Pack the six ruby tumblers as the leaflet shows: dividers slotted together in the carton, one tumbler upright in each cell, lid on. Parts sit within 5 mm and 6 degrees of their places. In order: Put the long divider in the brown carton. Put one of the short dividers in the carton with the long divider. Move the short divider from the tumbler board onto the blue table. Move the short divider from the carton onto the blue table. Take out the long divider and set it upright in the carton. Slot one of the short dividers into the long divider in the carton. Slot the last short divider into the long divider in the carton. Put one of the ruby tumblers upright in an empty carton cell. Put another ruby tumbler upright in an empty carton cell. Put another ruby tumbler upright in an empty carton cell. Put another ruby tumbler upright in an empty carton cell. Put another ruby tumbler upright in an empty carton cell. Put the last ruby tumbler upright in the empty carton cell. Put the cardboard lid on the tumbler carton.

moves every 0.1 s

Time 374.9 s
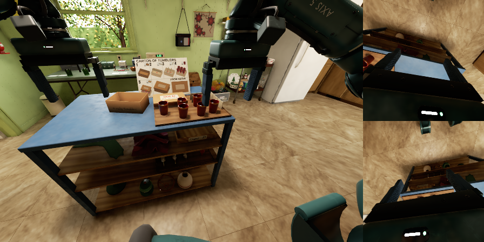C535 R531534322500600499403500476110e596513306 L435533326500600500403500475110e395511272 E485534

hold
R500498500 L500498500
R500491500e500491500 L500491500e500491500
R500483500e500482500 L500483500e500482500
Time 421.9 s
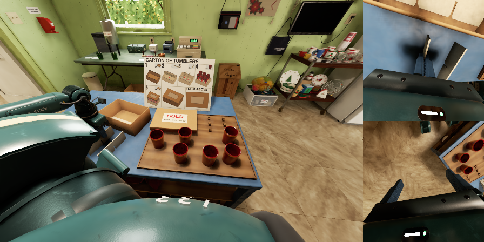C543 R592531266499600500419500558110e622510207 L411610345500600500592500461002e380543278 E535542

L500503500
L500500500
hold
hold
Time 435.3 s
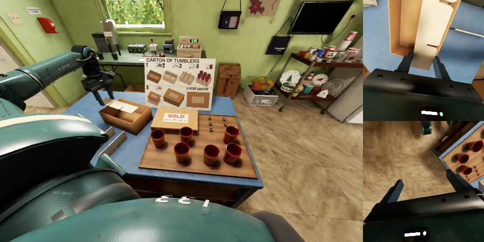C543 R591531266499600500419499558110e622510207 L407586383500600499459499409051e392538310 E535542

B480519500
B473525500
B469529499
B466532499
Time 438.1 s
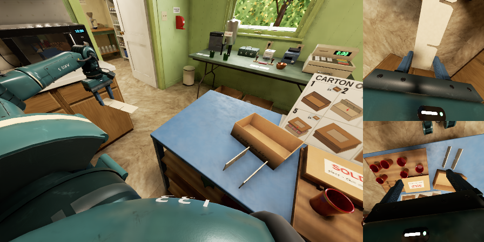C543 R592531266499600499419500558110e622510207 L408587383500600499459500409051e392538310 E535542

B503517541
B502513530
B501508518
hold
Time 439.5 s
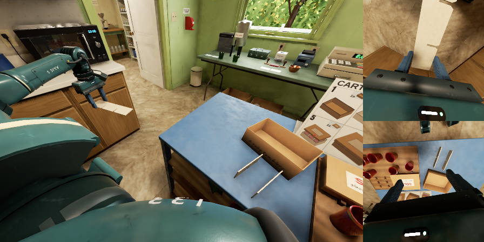C542 R588531273499600500415500552110e623510217 L396586375500600499466499406051e386538301 E530542

E387496
E367496
E358495
E363495
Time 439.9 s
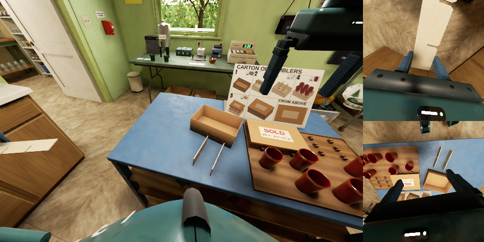C541 R554532312500600499400500502110e613510280 L337587302500600499519499402051e366539233 E500541

E381496
E411497
E447498
hold
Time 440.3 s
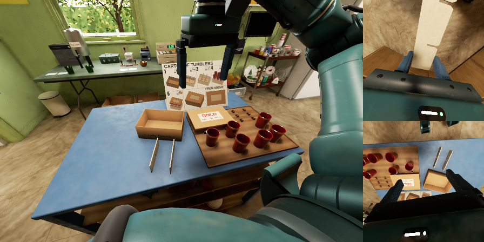C540 R515532327500600499409500459110e581511323 L322587226500600500559499419051e377539176 E475540

hold
hold
hold
hold
hold
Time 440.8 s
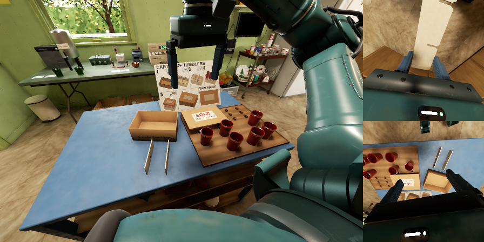C540 R511532327500600499410500456110e578511325 L322587220500600500561499421051e379539172 E473540

L510500510499499498500
R498501500500501500460 L520499521497498495500
R488506498501504503460e499493497 L529499530495497493500
R476511496503508505460e498486494 L534499535494496492500
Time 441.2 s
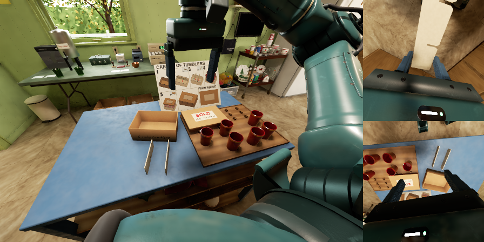C540 R509533327498600500409498459101e578509325 L330587228506600495563492423051e377539175 E473540

R465515493505511508460e492485496 L537498538494496492500
R457519492505514510460e485490501 L537498539494496492500
R454521492504515511460 L537498539494496491500
R454521492504515512460 L538499538494496491500
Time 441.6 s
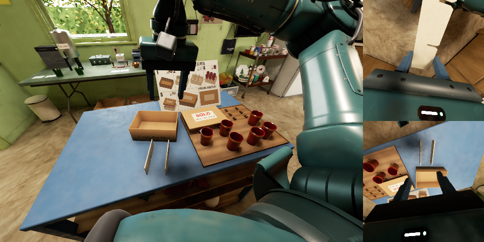C540 R489542324485598510403487479061e571505325 L348586246521597486566475429051e372540187 E473540

R453520491504515512461 L538498538494496492500
R453521490503515513500 L537497538493496492500
R453521491502514513500 L537498538493495492500
R454520491502514514500 L537498539493496492500
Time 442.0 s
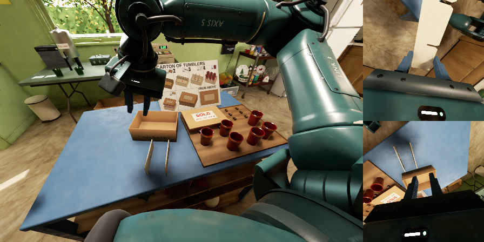C540 R469551320471594519404471500026e559504328 L365585263532592477567461437051e369541202 E473540

R454520491501514514500 L537498539493496492500e498499541
R453520491501514514500 L537498538493496492500e501497541
R453519491500514514500 L537497538493496492500e503495541
R453519490500513515500 L537497538493496492500e506493544
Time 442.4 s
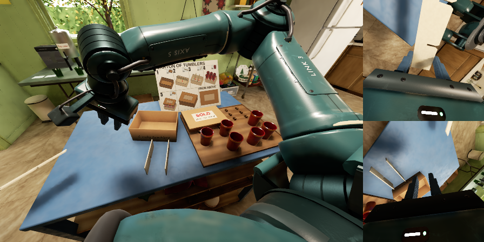C540 R449560317458586528414452519026e543505328 L381584280544584469565446446051e370541221 E473540

R454520491499513516500 L537497539493496493500e509494544
R454519491499512516500 L537497539493497493500e513492544
R455518491499512515500 L535498537493497493500e515497543
R458517491498511514500e463520495 L532497534494497494500e517501540
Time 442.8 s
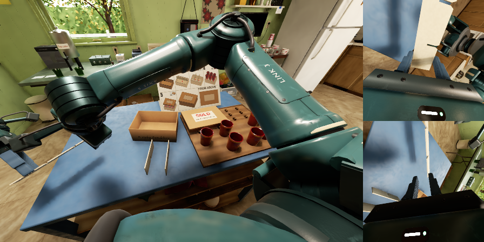C540 R430568313447576537431436534026e526510327 L397583296554575462561434456051e376539240 E473540

R467513493498508512500e473520496 L525499526495497495500
R478509496499505509500 L517498518496498497500
R488503497500503505500 L509498509498499498500
R495502499 L504500503
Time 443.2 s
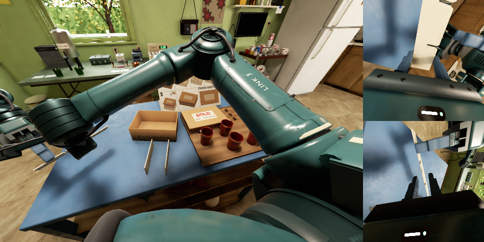C540 R421571312442571540441429539026e517515325 L403582303558571460559429461051e381539250 E473540

R498501500500500501500
R500500500 L500500500
hold
hold
hold
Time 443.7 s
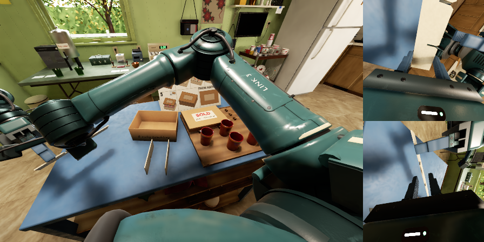C540 R421571312441570540441429539026e517515325 L404582303558571460559429461051e381539250 E473540

R496508504499501500500
R493515509
R491517510499501500500
R490515508
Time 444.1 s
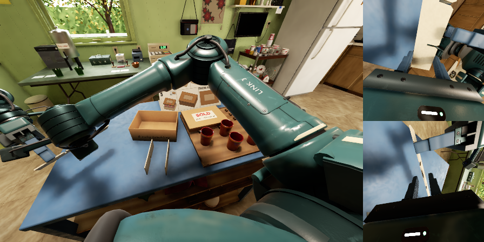C540 R419576315442571539442430541026e515519326 L404582303558571460559429461051e381539250 E473540

R490514507
R490512506
R494507504
hold
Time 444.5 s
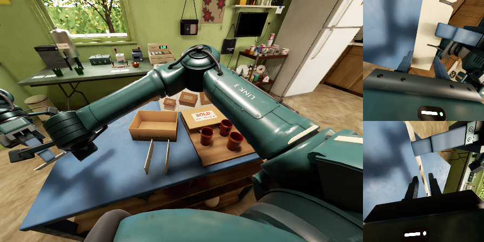C540 R415581317442571539442430541026e512522325 L404582303558571460559429461051e381539250 E473540

hold
R500499500500500500474
hold
hold
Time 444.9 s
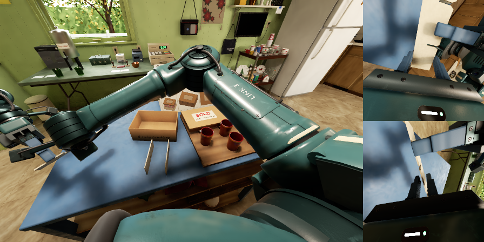C540 R415581317442571539442430541012e512522325 L403582303558571460559429461051e381539250 E473540

R500500500
hold
hold
hold
hold
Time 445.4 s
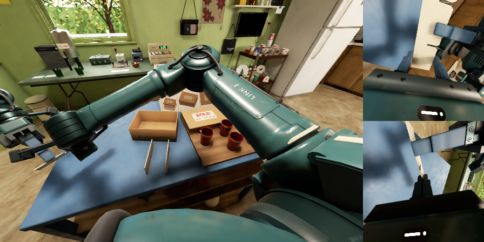C540 R415581317442571539442430541002e512522325 L403582303558571460559429461051e381539250 E473540

L500500500500500500517
hold
hold
hold
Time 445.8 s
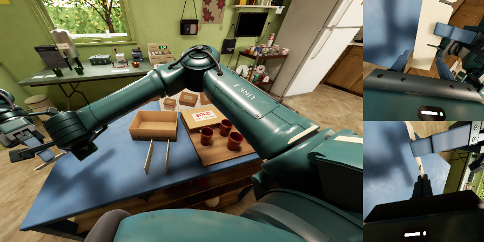C540 R415581317442571539442430541002e512522325 L403582303558571460559429461068e381539250 E473540

L496495502501501500500
L489487506502502500500e505490507
L485484507506504500500e505482505
L487489502511508501500
